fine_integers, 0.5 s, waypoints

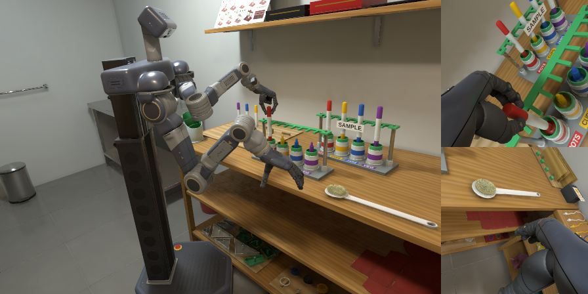R 480 -322 130, 0 0 -100, 100 0 0, 96, tips 15 -12 123, 21 106 124, 4 106 125, -13 107 122, -28 104 102. L 488 180 247, 4 1 -100, -97 -26 -4, 11, tips 15 -33 124, 24 -59 125, 5 -60 125, -10 -43 56, -22 -42 51. Base. Camera 383 -1173 602, -10 93 -36, 99 7 -9
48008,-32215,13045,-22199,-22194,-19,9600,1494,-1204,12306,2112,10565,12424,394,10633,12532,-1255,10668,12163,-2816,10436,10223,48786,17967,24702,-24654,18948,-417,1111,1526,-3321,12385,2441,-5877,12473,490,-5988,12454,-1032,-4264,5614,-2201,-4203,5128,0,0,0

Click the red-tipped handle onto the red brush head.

48172,-32145,13004,-22200,-22198,23,9600,1492,-1200,12307,2112,10562,12425,393,10631,12533,-1256,10666,12164,-2816,10434,10224,48876,18004,24668,-24740,18990,-356,0,1825,-6009,11290,2169,-4640,12007,594,-4786,11856,-1067,-4217,5575,-2132,-4117,5190,-13,18,-2
